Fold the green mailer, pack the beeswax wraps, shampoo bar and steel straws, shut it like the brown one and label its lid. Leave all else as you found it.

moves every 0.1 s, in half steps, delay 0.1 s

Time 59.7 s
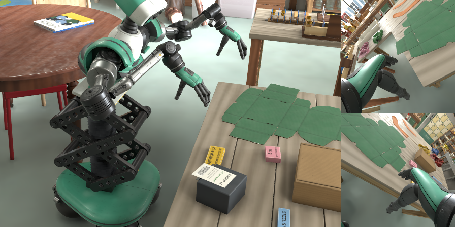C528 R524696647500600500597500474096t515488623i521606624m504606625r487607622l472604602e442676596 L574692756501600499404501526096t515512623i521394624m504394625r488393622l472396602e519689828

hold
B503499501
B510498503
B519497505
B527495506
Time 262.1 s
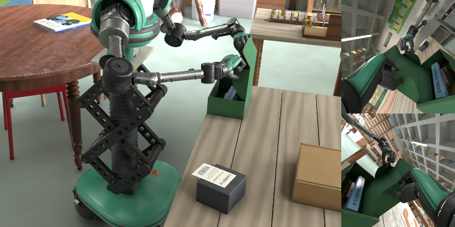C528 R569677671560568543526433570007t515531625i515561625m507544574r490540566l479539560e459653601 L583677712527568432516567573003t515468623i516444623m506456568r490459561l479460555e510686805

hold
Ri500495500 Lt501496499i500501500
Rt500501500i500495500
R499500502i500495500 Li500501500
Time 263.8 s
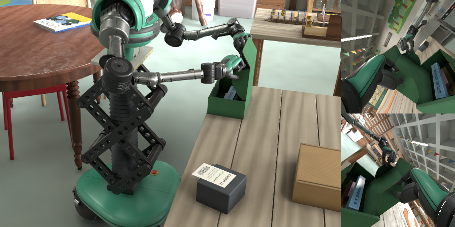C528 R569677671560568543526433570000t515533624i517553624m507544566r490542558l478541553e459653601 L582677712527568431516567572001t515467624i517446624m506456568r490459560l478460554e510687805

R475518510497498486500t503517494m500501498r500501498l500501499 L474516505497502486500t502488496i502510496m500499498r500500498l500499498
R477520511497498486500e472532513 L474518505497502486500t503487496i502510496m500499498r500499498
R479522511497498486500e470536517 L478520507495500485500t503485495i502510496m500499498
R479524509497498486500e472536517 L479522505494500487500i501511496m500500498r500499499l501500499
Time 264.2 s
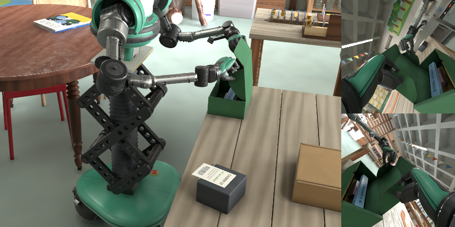C528 R565680672566564541520433572000t514534623i518553624m507545563r490543556l478542551e454656602 L578680714533563430523567571000t514466623i517447623m506455565r490458558l478459552e503689806

R482524508497498486500t506515495i501488495e474534518 L480524503494500487500r500500499
R482526508497498486500e473536522 L482526504494502487500
R484528509497498486500e472536524 L483526504497502486500
R484528509497500486500e473538526 L483526504497502486500
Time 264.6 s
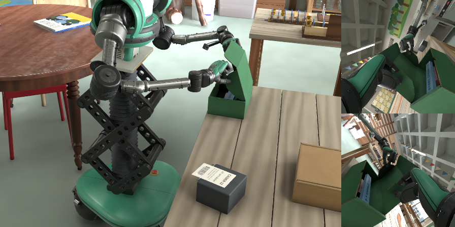C528 R561684674572558539513434574000t512535623i517552624m507545563r490543556l478542551e448663605 L574684715539557428529567568000t513464623i517447624m506455564r490457557l478459552e495691806

R485528507497500486500e472538528 L484528503494500487500
R486528508497498486500t509515496e475538531 L484528503494500487500t506487496m500500499r500499499l500499499
R487530506496498488500 L487528501496502488500
R487530506498498489500 L487528501496502488500
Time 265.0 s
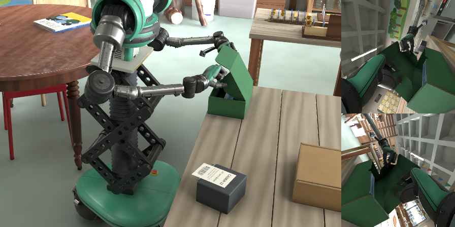C528 R557688675577551537506435576000t511536623i517552624m507545563r490543556l478542551e442669610 L570689716545551426536566566000t513464623i517447624m506455563r490457556l478458551e487693804

R489532507498498489500 L489530502494502487500
R492528505498498489500t510514495 L491526501496502488500
R495518502498498493500 L494516500498500493500
hold
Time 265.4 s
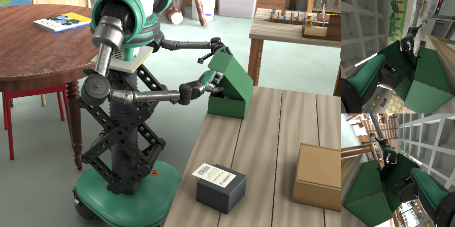C528 R555694675582545536501437578000t512536623i517552624m507545563r490543556l478542551e438675616 L568694717549544425542564565000t513464623i517447624m506455563r490457556l478458551e482694802

hold
R500502496
R497502490t510514495i501490496 Lt507488496
R497502486e492508510
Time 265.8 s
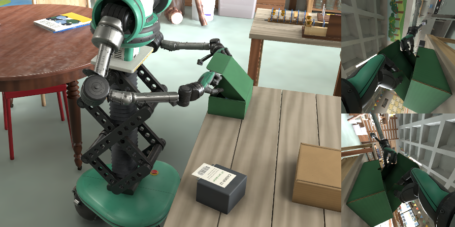C528 R555694675582544536500438578000t513537623i517552624m507545563r490543556l478542551e437675617 L568695717550543425543563565000t513463623i517448624m506455563r490457556l478458551e481694802

R497500486t508510497i501492497e491510514
R499500491t503503499i501497499
Rt500499500i500501500
Rt500499500i500501500
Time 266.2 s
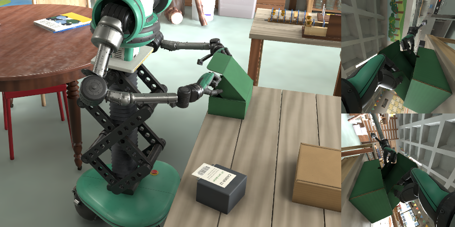C528 R554694673582544536500438578000t513536623i517553624m507545563r490543556l478542551e435676618 L568695717550544425543563565000t514463623i517447624m506455563r490457556l478458551e481694802

Rt501498500i500502500
Rt501497500i500502500
Rt501494500i499508500m500500502r500499501l500499501
Rt502492501i498509501m500501504r500500503
Rt503492502i498508501m500500505r500499504l500499503
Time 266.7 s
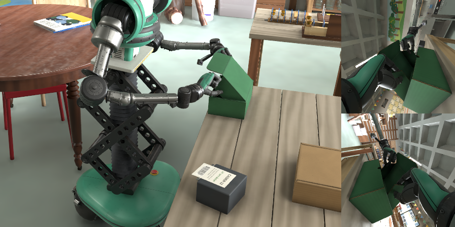C528 R554694673582544536499437578004t512532623i517557624m507545563r490543556l478542552e436676618 L568695717550544425543563565000t514463623i517447624m506455563r490457556l478458551e481694802

Rt503494502i499504501m500498507l501498506
Rt503497501r500497504
Ri500501500m499499504r500498504l500500503 Lt508488496
R498498499r500498503l500500502
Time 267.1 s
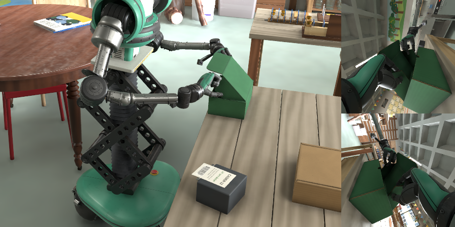C528 R554694673582544536499437578016t515523625i515565625m507543571r490541561l478539557e436676618 L568695717550544425543563565000t514463623i517447624m506455563r490457556l478458551e481694802

R490492498t502501500m500500502r500500502
R482484497t501502500m500500502r500500502
R475476493t500503500
R470474484t499504500r500501501l501500501
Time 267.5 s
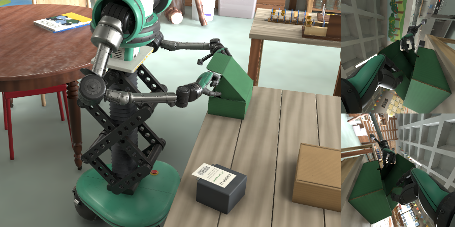C528 R552693672582544536500437578016t517524625i515566625m506543573r490540565l478539559e434675618 L568695717549544425543563565000t515463623i517447624m506455563r490457556l478458551e481694802

R468476460502502501500t498503500e460482500
R473482441504504506500e463484503
R504494450509508516500e493486491
R541502471512514526500e531486475
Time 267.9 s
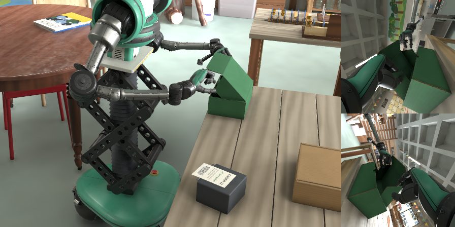C528 R546688665582545536502436577012t515528625i515566625m506543574r490540566l479539560e426671617 L568695717549544425543563565000t516463623i517447624m506455563r490457556l478458551e481694802

R558506483515516529500e549486467
R557506485516516532500t500498500i500502500
R554502488515516533500t500494500i500506500 Lt505489497i502511495
R549498489513516533500
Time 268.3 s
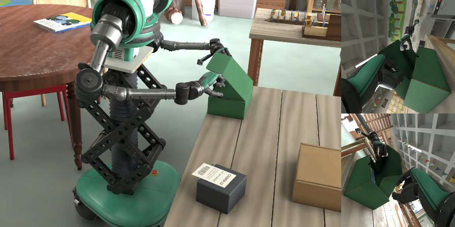C528 R555690660574558534523431569013t515527625i515566625m506543574r490540566l479539560e434668611 L568695717549544425543563565000t516463623i517447624m506455563r490457556l478458551e481694802

R544496491511514532500
R539492493511512534500
R532486495510512536500
R527484497510512536500t500498500i500502500
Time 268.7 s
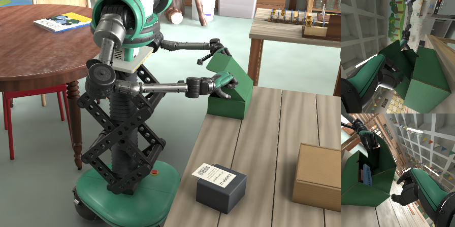C528 R564690659561572533545434560021t515522625i515572625m506543574r490540566l479539560e446659603 L568695717550544425543563565000t516463623i517447624m506455563r490457556l478458551e481694802

R521480501510512536500t500494500i500506500
R516476504508512535500
R510472508506510536500
R506472513505510538500
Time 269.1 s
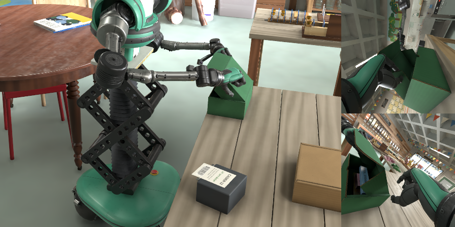C528 R568687659543584534566445552028t515517625i515577625m506543574r490540566l479539560e455646598 L568695717550544425543563565000t516463623i517447624m506455563r490457556l478458551e481694802

R503470516503510537500e533472497
R497470518503510537500t501498500i500501500
R493468523501512537500t501493500i500506500
R492470527499512538500t500494500
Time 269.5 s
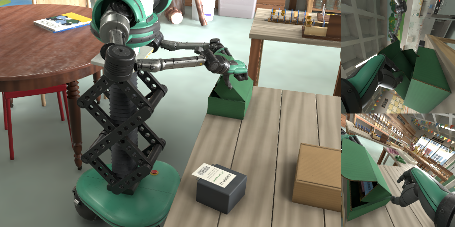C528 R567681662521592533582465546030t515516625i515578625m506543574r490540566l479539560e462640597 L568695717550544425543563565000t516463623i517447624m506455563r490457556l478458551e481694802

R490470533497512537500
R489472534495514537500
R490474539493514536500
R490478543492516533500t500497500i500502500
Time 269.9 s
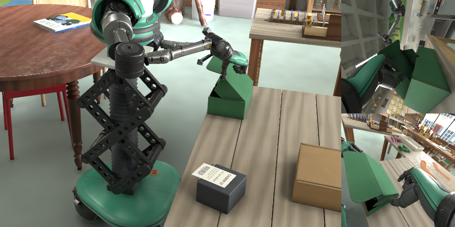C528 R564676668499596529592490538038t515510625i515583625m506543574r490540566l479539560e471638599 L568695717550544425543563565000t516463623i517447624m506455563r490457556l478458551e481694802

R491482546490518533500t500493500i500507500
R491486548488518532500t500498500i500502500
R494490551489520530500t500495500i500505500e569482532
R497496552488522527500i500504500e570480537
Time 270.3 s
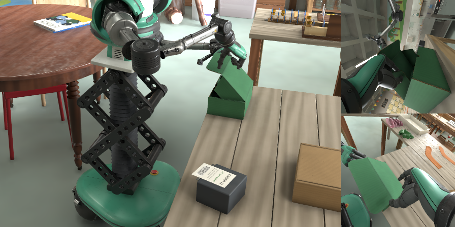C528 R561672677479595524595515526045t515506625i515588625m506543574r490540566l479539560e484636603 L568695717550544425543563565000t516463623i517447624m506455563r490457556l478458551e481694802

R499498553486524527500t500493500i500507500
R499502553486526525500t500496500i500503500
R500504556487528523500t500495500i500505500
R502506552490526522500
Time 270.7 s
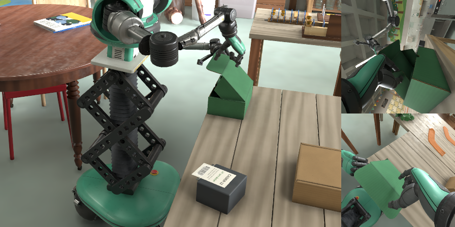C528 R560671688465591520594535507055t515499625i515594626m506543574r490540566l479539560e499632612 L568695717549544425543563565000t516463623i517447624m506455563r490457556l478458551e481694802

R501502532493516512500i500502500
hold
R500500500500502500500
hold
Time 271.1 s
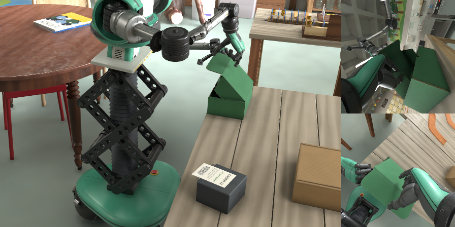C528 R560672695458589519590544493059t515496625i515597626m506543574r490540566l479539560e506631619 L568695717549544425543563565000t516463623i517447624m506455563r490457556l478458551e481694802

hold
hold
R499508497
R498518495501500498500 Lt506479491i505522488m500500501r500500501l500501501
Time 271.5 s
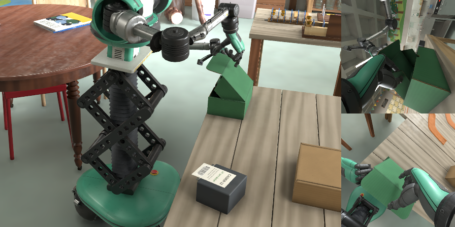C528 R560672695458589520590544492059t515496625i515597626m506543574r490540566l479539560e506631619 L568695717549544425543563565000t516463623i517447624m506455563r490457556l478458551e481694802

R498524495499500497500 Lt508466482i508533478
R498522495499502497500 L500500500t508465480i508534476
R499512497 L502500505t508465480i509535476r500500499
L503500510m500500499
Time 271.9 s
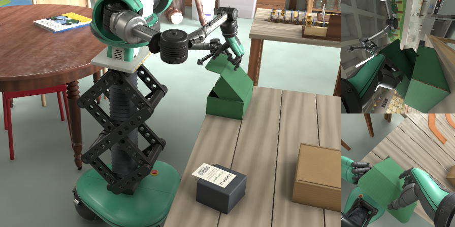C528 R560676694459589520590543492059t515496625i515597626m506543574r490540566l479539560e505633618 L568695717550544425542563565000t516461622i517448623m506455564r490457557l478459551e481694802

R500500500 L504500512i509535475l501500499
L504500512t506474487i506528483
Lt503491497i502510496m500500501l500499500
L501500503t501500500i500499500l499500501
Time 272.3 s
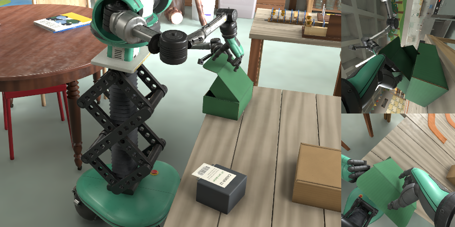C528 R560677694460589520590542492059t515496625i515597626m506543574r490540566l479539560e505633618 L569695719549544425543563565000t514460622i517448623m506455563r490457556l478459551e482694802

Lt501501500i499499500
Lt501502500i499499500
Li500499500
Lt502506500i500494500m500500501r500501502l501500501
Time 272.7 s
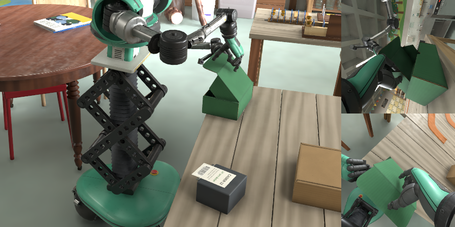C528 R560677694460589520590542492059t515496625i515597626m506543574r490540566l479539560e505634618 L569695719549544425543563565000t513463622i516445624m506455564r490457556l477459552e482694802

Lt502509501i499491500m500501505r500501504l501500503
Lt502509502i499492501m500500504r500501503l501502504
Lt501507502m500499504r500502506l500501503
Lt500505501i499498501m500499504r500501505l501502503
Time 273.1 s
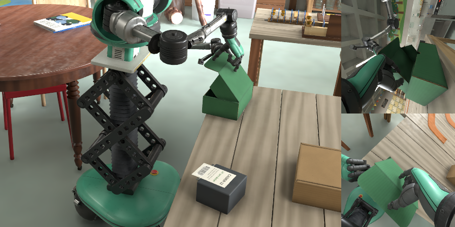C528 R560677694460589520590543492059t515496625i515597626m506543574r490540566l479539560e505633618 L569695719549544425543563564010t515471623i516437624m507456568r490458559l478459554e482694802

Lt500500501m500500502l501501503
Rt500500499 L499498502t500498500m500500502r500500502
L493492506t500497500m500500502r500500502l500500502
L487484512
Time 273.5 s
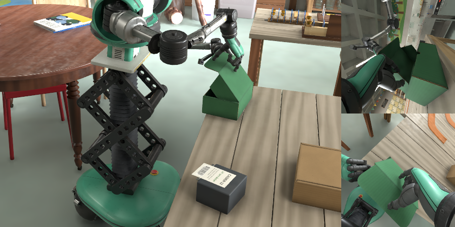C528 R560677694460589520590543492059t515496625i515597626m506543574r490540566l479539560e505633618 L569695719549544425543563564014t516474625i515435625m507455571r490459564l479461558e482694802

L482478521r500500501
L484474532m500501501
L496472552501500503500e490482533
L510472564502498505500m500501501e501480537
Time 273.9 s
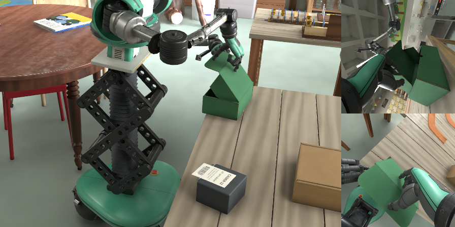C528 R560677694460589520590543492059t515496624i515597626m506543574r490540566l479539560e505633618 L566691724549544425543563565012t516473625i515435625m507456573r490459566l478461559e478692806

L528472538508492514500
L543470499512486524500t499496500i500502500
Rt500500501 L551470472515484529500t499494500i500504500
L552474464517482530500t500497500i500501500
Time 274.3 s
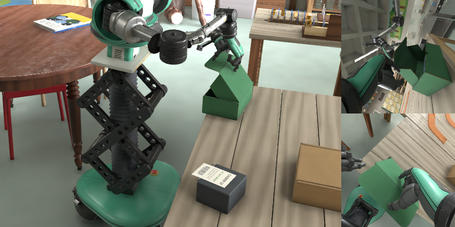C528 R559677694460589520590543492059t515496624i515597626m506543574r490540566l479539560e505633618 L571685731548552430533564570011t515472625i515435625m507457574r490459566l478461559e483688813

L550482457517482528500t500500499
L548490452517482528500t500498500i500503500
L545502442517482528500t500495499i500504499
L544508435517482528500t501490497i502509497m500500497r500500497l501499498
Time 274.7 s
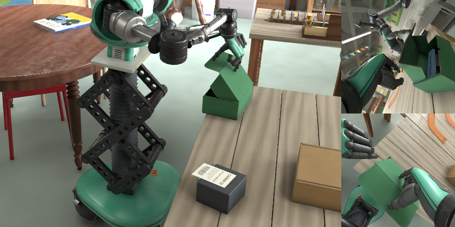C528 R560677694460589520590543492059t515496625i515597626m506543574r490540566l479539560e505633618 L581682723543570443510559580006t515468624i515437625m507457574r490459566l478461559e500684816

L539516429518482526500t500502500i500499500m499500501r500501500l501500500
L534522425518482526500t500503501i500498501r500500501
L529528423517482528500t500499500i499500500m500500501r500500501l500500501
Rt500500499 L525530422517482528500t500501501i500499501m500500501r500500501
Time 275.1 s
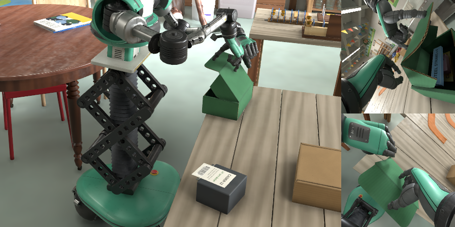C528 R560677694460589520590543492059t515496625i515597626m506543574r490540566l479539560e505633618 L589686709533584457489548587002t515466624i516440625m506457574r490460565l479461559e516683807

L521534420520484527500m500499500
L519534422520484527500t500502501i500499501m500499500
L515536425517482528500m500500499
Rt500501500 L511536431516484525500m500501500
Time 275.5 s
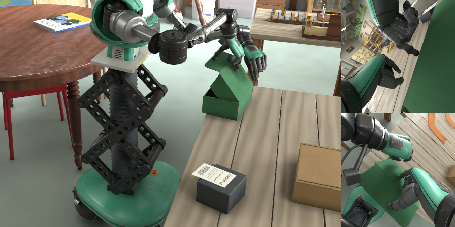C528 R560677694460589520590543492060t515496624i515597626m506543574r490540566l479539560e505633618 L594693694519594473470532590003t515466625i516439626m506456574r490460566l479461559e527682789

L502536456511490515500
L491536484
Rt500501501 L487538501
L488532504
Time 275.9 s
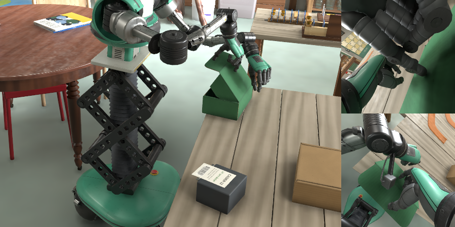C528 R560677694460589520590543492059t515496624i515597626m506543574r490540566l479539560e505633618 L594701685508598481460520589003t515466625i516440626m506457574r490460566l479461559e530681778

L492520504
L496508500500500500500
hold
L500498500
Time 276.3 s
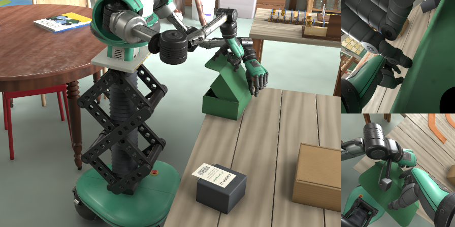C528 R560677694460589520590543492059t515497625i515597626m506543574r490540566l479539560e505633618 L593706685509598481460521589003t515466625i516440626m506457574r490460566l479461559e528683780

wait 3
Rt500500499
L500498500
hold
hold
Rt500500501
R496504500499500491500
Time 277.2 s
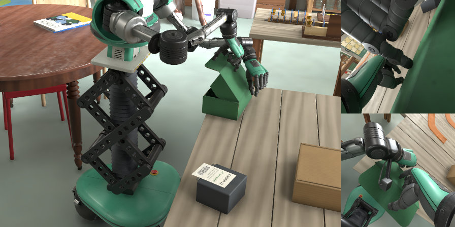C528 R560677694460589520590543492059t515496624i515597626m506543574r490540566l479539560e505633618 L593705685509598481460521589003t515466625i516440626m506457574r490460566l479461559e528683779

R486514503496500475500
R483518504495502468500
R489518502495502473500
R496516500497500480500
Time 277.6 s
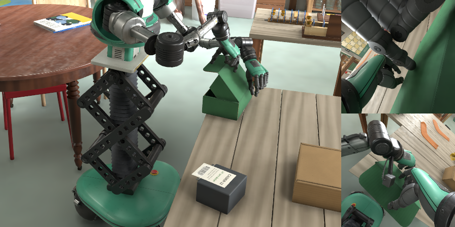C528 R558680694475595518596527490059t515496625i515597626m506543574r490540566l479539560e502634615 L593705685509598481460521589003t515466625i516440626m506457574r490460566l479461559e528683779

R500516500497500480500e487502489
R503518499496500482500
R505518498497502484500t499501500
R508520496499500487500
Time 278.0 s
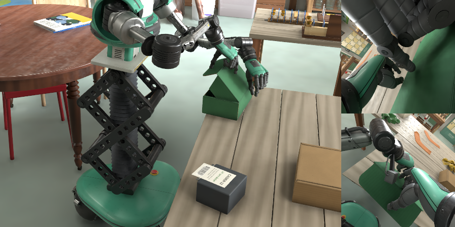C528 R559683694488598516599513489061t516495624i515597626m506543574r490540566l479539560e499635613 L593705685509598481460521589003t515466625i516440626m506457574r490460566l479461559e528683779

R508518496498500489500t499503500
R508518495497500490500t498504500
R510518495499500491500t498505500
R513518494t498506501
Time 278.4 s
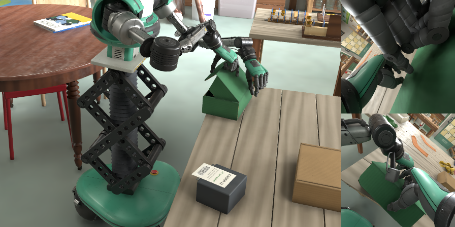C528 R561687694496599515599506489062t516493623i515597626m506543574r490540566l479539560e498637612 L593705685509598481460521589003t515466625i516440626m506457574r490460566l479461559e528683779

R513518494500500496500t498506501
R513518494500500496500
R513518494t499507501
R513516494
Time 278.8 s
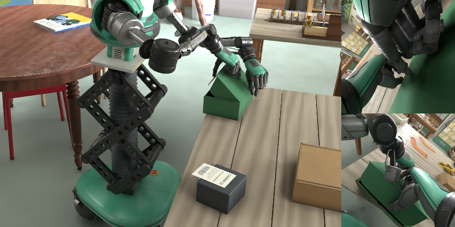C528 R563690693499599515599503489062t515494624i515597626m506543574r490540566l479539560e497639612 L593705685509598481460521589002t515466625i516440626m506457574r490460566l479461559e528683779

R515516495
R512516496t499507502
R507514498500500496500
R501512498498500493500t499508502
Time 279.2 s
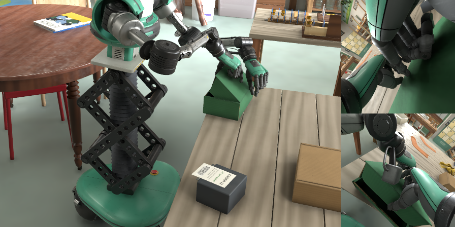C528 R565693692499599515599502489061t515495624i515597626m506543574r490540566l479539560e498641613 L593705685509598481460521589002t515466625i516440626m506457574r490460566l479461559e528683779

R498512499498500493500
R498512499498502493500 Lt501501500
R498512499
R496514499500500496500t500508501
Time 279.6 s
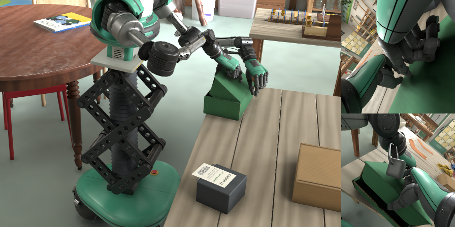C528 R564694693505599514599497489061t514495624i515598625m506544574r490540566l479539560e497642612 L593705685509598481460521589001t514465624i516440626m506457574r490460566l479461559e528683779

R494514500500500496500 Lt501502500
R494514500t500508501
R492512499501500498500
R494512500
